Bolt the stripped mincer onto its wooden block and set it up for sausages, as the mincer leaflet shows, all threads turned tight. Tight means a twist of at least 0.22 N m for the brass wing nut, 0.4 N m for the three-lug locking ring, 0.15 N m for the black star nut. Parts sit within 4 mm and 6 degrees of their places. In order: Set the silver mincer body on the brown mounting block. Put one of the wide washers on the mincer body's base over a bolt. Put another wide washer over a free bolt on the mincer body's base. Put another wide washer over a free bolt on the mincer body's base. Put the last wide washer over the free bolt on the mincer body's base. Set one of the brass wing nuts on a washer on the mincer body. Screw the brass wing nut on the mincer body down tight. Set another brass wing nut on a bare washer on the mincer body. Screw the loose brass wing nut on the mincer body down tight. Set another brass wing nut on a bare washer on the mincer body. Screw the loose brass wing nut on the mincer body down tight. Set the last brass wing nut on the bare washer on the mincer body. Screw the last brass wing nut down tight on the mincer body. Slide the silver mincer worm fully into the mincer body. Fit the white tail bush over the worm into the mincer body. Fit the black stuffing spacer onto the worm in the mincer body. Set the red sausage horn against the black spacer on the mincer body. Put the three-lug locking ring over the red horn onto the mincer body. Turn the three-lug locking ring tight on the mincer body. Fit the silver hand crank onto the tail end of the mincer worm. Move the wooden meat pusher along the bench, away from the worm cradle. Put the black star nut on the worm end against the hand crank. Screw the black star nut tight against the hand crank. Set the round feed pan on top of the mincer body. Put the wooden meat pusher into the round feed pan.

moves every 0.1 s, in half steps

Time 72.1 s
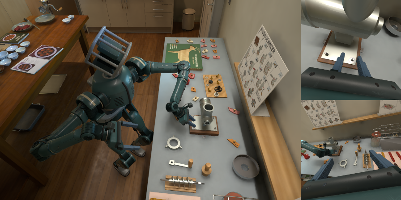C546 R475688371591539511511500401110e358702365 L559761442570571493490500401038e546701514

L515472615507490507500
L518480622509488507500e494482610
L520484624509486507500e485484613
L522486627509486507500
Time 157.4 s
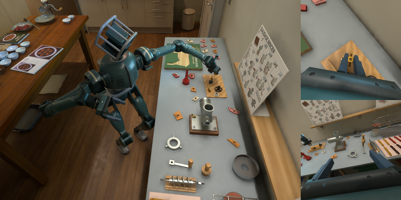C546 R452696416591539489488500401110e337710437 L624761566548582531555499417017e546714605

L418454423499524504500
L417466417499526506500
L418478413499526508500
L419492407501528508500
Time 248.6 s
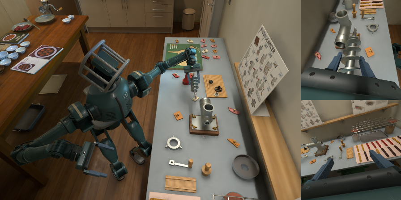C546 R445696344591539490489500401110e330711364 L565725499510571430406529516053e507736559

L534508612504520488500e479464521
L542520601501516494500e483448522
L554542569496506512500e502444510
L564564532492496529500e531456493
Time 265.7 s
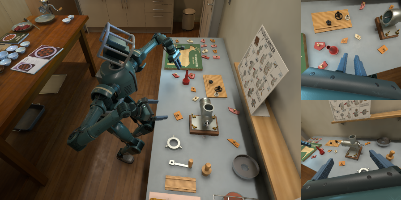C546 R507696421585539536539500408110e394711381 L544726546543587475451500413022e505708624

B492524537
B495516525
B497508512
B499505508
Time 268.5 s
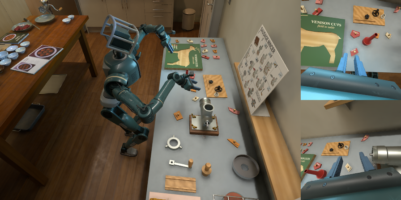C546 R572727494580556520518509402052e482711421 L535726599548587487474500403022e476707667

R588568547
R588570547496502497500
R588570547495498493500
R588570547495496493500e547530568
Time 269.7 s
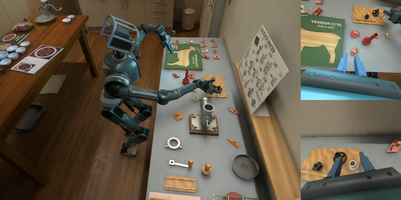C546 R620764520584550520523500403052e509728470 L535726599548587487474500403022e476707667

R508506501
R502500498500500498500
hold
hold
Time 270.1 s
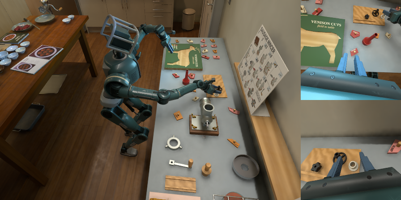C546 R620764520585550520523500403052e509728472 L535726599548587487474500403022e476707667

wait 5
R500514500
R498530500
R496542501
R496542501
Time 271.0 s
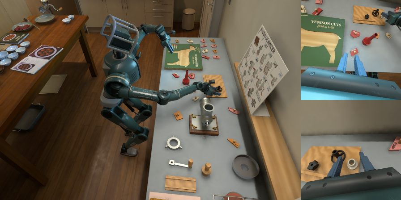C546 R620770520585550520523500403052e508731473 L535726599548587487474500403022e475707667

R496538501500500502500
R498528500
R500516500
R500506500
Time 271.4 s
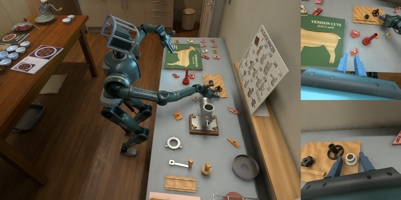C546 R619776520584550520523500403052e508734474 L535726599548587487474500403022e475707667

hold
R500502500500500500476
hold
hold
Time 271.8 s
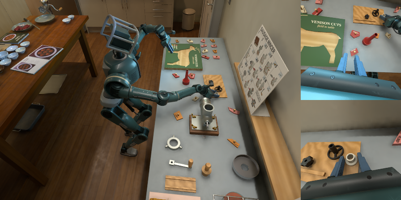C546 R619776520584550520523500403035e508734474 L535726599548587487474500403022e475707667

hold
hold
hold
R500502500498500500493
R500502500498500500504
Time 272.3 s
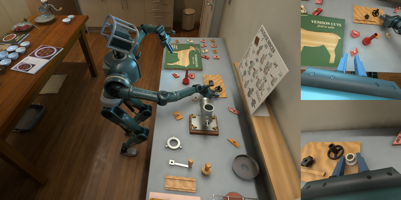C546 R619776520584550520523500403034e508734474 L535726599548587487474500403022e475707667

hold
hold
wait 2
R498482498
R498456498498502502500
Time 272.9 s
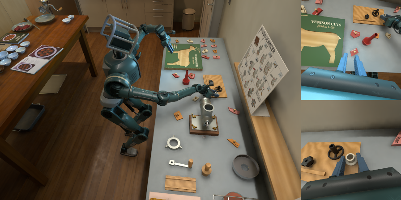C546 R619773520584550519522499403034e508734474 L535726599548587487474500403022e475707667

R493424493491502503500
R486406488483504504500e508440471
R479396479473506506500e506422473
R471396476466506509500e503422480
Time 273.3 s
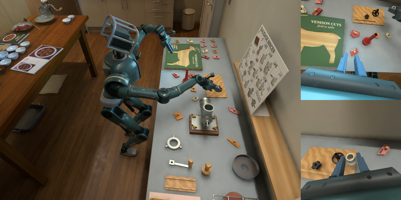C546 R616754517583555508519486403034e509722468 L535726599548587487474500403022e476708667

R468394471464506511500e501424490
R468396471464508511500e498426500
R468394471462508509500
R468394473460508508500
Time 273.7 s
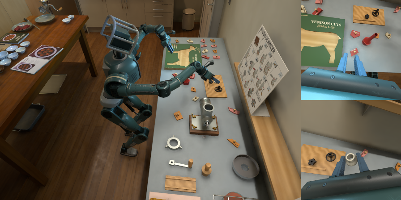C546 R609731511579560489516461409034e509706467 L535726599548587487474500403022e476708667

R468394473462508509500
R468394473464508509500
R472404474466508509500
R477418478471506508500
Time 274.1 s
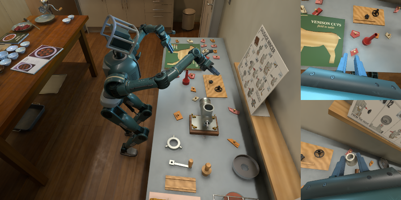C546 R602710505575559469515440421034e507692471 L535726599548587487474500403022e476708667

R482438485479504505500
R488454488485504504500
R493478493491502503500
R498494498
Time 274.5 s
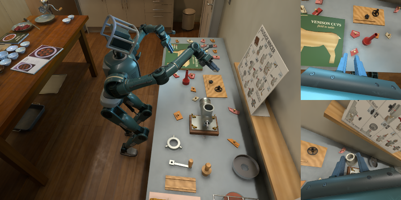C546 R600703503572558462515433427034e505687474 L535726599548587487474500403022e476708667

hold
hold
hold
B500498500
B500496501
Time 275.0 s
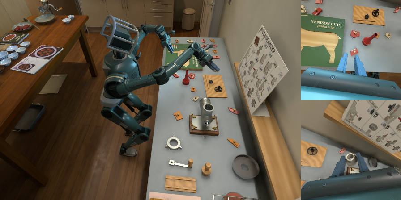C546 R600702503572558462515433427034e505687474 L535726599548587487474500403022e476708667

B499493502
B498490503
B498487504
B498484505
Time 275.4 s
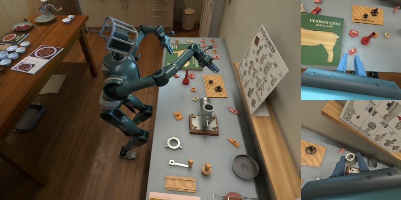C546 R599702500573558463516433427034e505687471 L533726595548587487475500403022e473708663

R500500500 B498481506
B498479506
B498477507
B497474508
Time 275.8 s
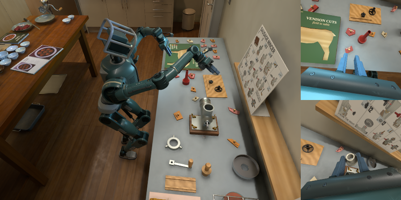C546 R598702494573558465517433427034e504687464 L530726588548587488477500403022e469708656

B497472509
B497470509
B497468509
B496466510
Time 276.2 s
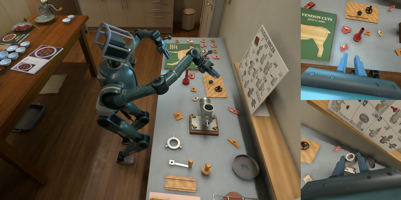C546 R596702486574558467519433428034e503687454 L525726578549587490479500402022e463708644

B496465511
B496464511
B496462511
B496461512
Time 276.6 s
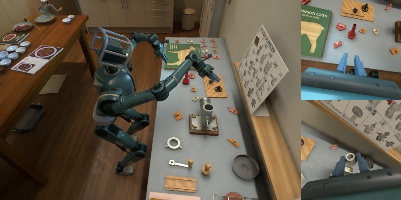C546 R594702476575558469522433429034e502687441 L520726566549587491483500402022e456708630

B496460512
B495460512
B495459512
B496460513
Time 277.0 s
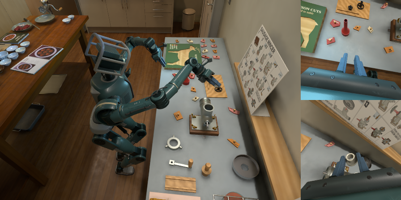C546 R592702465577558472524433429034e502687427 L515726552549587493486500401022e449708614

B496459513
B496460512
B496460512
B496461512
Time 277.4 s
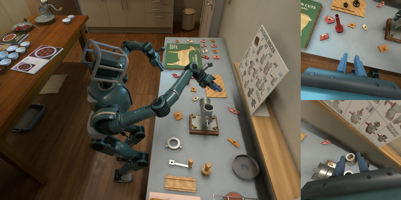C546 R591702455578558475527434430034e502687413 L511726539550587495490500401022e442708598

B496462512
B496463511
B496464510
B496466510
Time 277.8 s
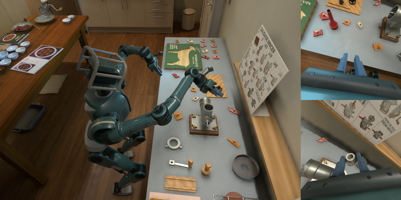C546 R590702445578558477529434431034e503687400 L508726526550587497493500400022e437708583

B496468510
B496470510
B497472509
B497474508
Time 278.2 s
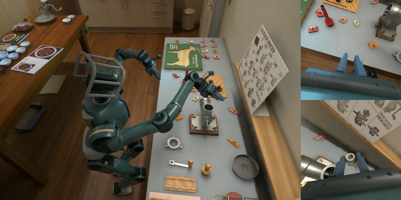C546 R590702437579558480531434432034e504687389 L505726516550587498496500400022e432708570

B498476507
B498478506
B498481505
B498484505
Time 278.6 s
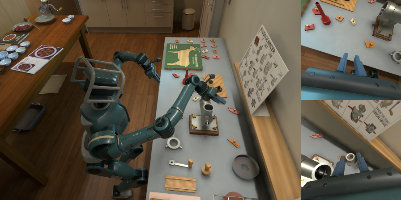C546 R590702431579558481532434433034e505687381 L503726508550587499498500400022e430708561

B498487504
B499490503
B499493502
B499495502
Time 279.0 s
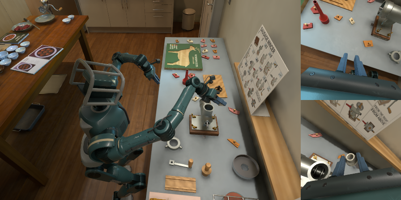C546 R589703429579558482533434433034e505687378 L503726505550587499499500400022e429708557

hold
hold
hold
hold
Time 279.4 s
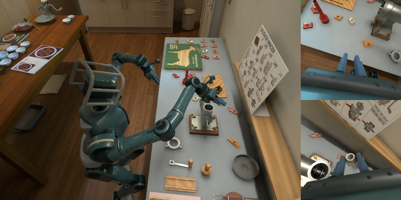C546 R589702429579558482533434433034e505687377 L502726505550587499499500400022e428708556

hold
R477506494490500499500
R451516491480500497500
R424530483466502495500
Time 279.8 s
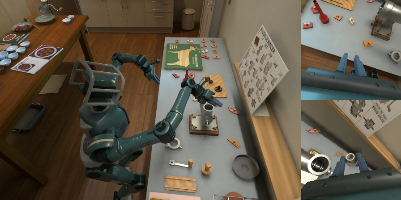C546 R582705427581554476532427440034e505686374 L502726505550587499499500400022e428708556

R411546473454506495500
R425570463448514494500
R448592454448518494500e503512521
R478606454452518497500e505522533
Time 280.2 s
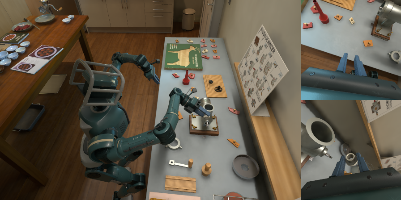C546 R569721419579537452524408468034e505686373 L502726505550587499499500400022e428708556

R500610458453514501500e508538540
R519602468461508504500
R528590476467504505500
R527568484477502505500
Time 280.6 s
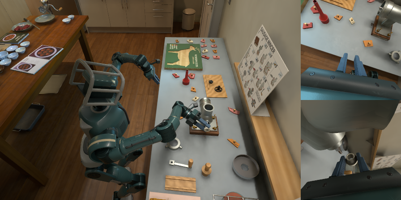C546 R573741413575524439525403493034e507696381 L503726505550587499499500400022e428708556

R518546490485500504500
R509524497491498503500
hold
R500502500
hold
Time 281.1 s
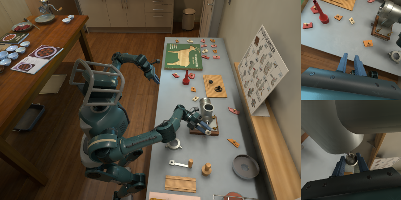C546 R575746412576522438526404498034e508701383 L502726505550587499499500400022e428708556

R500500498
hold
hold
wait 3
R500500502
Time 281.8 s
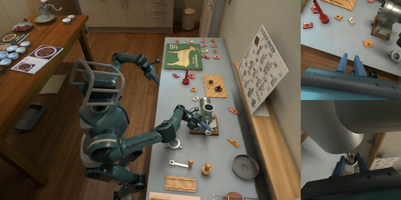C546 R575746412576522438526404498034e508701383 L502726505550587499499500400022e428708556

hold
hold
hold
R502500512
R503500523502498500500
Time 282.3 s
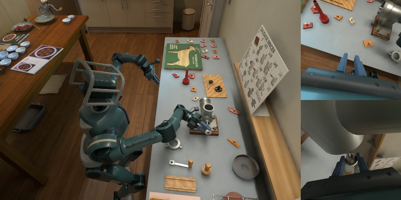C546 R575746413575522438526404498034e508701384 L502726505550587499499500400022e428708556

R504500527
R504500527
R502500525
R501500522
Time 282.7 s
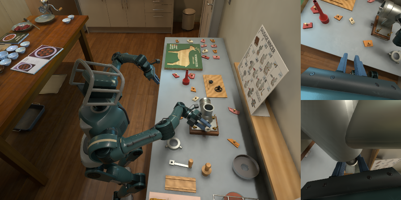C546 R575746418576523439527404497034e507703389 L502726505550587499499500400022e428708556

R503500521
R503500519
R500500512
hold
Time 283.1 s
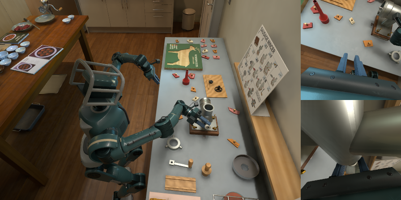C546 R576746422576523439527404497034e506704392 L502726505550587499499500400022e428708556

hold
hold
R500500500500500500515
R500500498500498500500
R503500492504482499500
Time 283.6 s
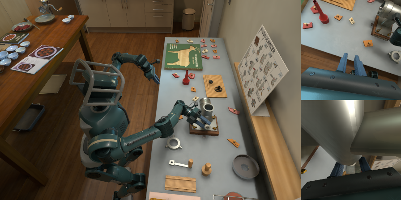C546 R576746422576523440527404497045e506704392 L502726505550587499499500400022e428708556

R505500482510464498500
R504500476514452498500
R502502476516448498500
R499502480514450498500
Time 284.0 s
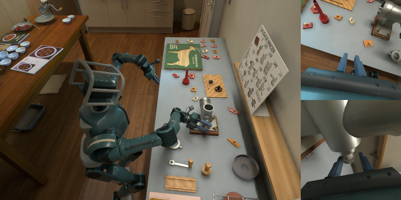C546 R576746418592525469526403497049e508695372 L502726505550587499499500400022e428708556

R496502483512458500474
R497500491506474499500
hold
hold
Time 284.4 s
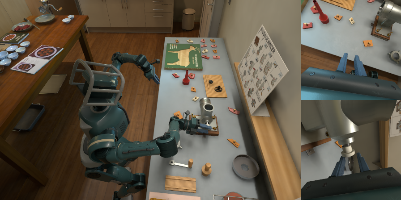C546 R576746416596526490525403497031e507692360 L502726505550587499499500400022e428708556

hold
R500502498
hold
hold
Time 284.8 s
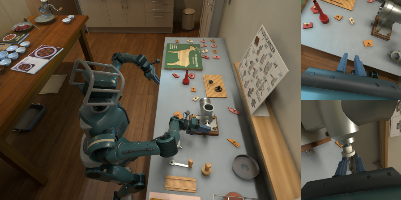C546 R576746416596526489525403497023e507692360 L502726505550587499499500400022e428708556

hold
R502498512
R502498525502500502500
R504500531
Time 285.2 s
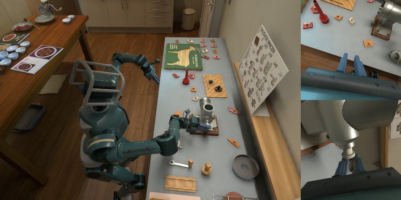C546 R576746419596526490526404496023e508692362 L502726505550587499499500400022e428708556

R504500529
R502500525
R503500521
hold
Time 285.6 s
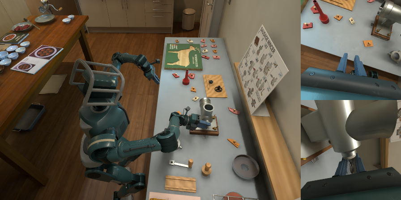C546 R577746423596527489526404496023e508694366 L502726505550587499499500400022e428708556

hold
hold
R501500508
R501500510
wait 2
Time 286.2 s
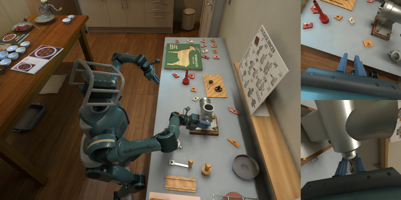C546 R577746423596527488526404496023e508694367 L502726505550587499499500400022e428708556

hold
R492498497
R478494485502500500500
R449484478504504503500
R424476481509506505500
